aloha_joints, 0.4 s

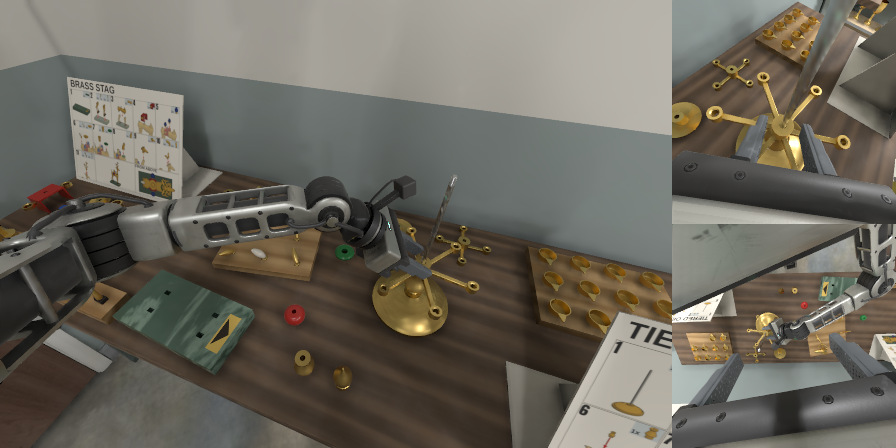R joints 156 -1 -109 58 -24 111 -120, 313 22 594, 0 0 -100, 0 100 0, 110. L joints 62 25 -80 100 -107 43 -11, 434 -92 145, 14 -74 -66, -98 -19 0, 42. Torso joints 457. Base. Head 8 45. Camera 121 11 532, 70 10 -71, 14 -99 0
[1.080, 0.439, -1.394, 1.737, -1.870, 0.753, -0.193, 0.38, 2.730, -0.012, -1.906, 1.012, -0.415, 1.943, -2.093, 1.00, 0.457, 0.000, 0.000, 0.000, 0.139, 0.787]

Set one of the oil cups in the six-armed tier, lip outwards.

[1.097, 0.715, -1.307, 1.900, -1.659, 0.806, -0.357, 0.38, 2.730, -0.013, -1.906, 1.010, -0.415, 1.944, -2.093, 1.00, 0.457, 0.000, 0.000, 0.000, 0.140, 0.787]
